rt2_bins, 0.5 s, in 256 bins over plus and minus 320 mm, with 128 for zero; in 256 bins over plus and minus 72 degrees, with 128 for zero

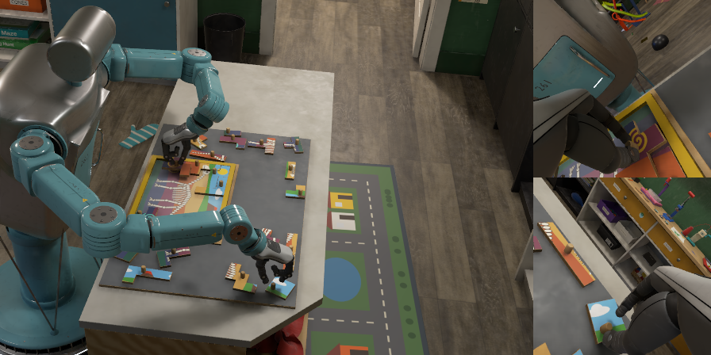R 734 -320 53, -1 1 -100, 97 25 -1, 12, tips 15 27 125, 15 66 125, 7 43 74. L 408 107 52, 0 0 -100, 99 16 0, 1, tips 16 -35 125, 16 -58 126, 7 -44 68. Base. Camera 766 -1509 1271, -5 79 -61, 99 10 6

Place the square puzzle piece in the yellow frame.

0 128 128 127 128 128 128 221 128 128 128 128 128 128 128 128 128 128 128 128 128 128 126 255 128 128 128 128 128 128 128 128 128 128 128 128
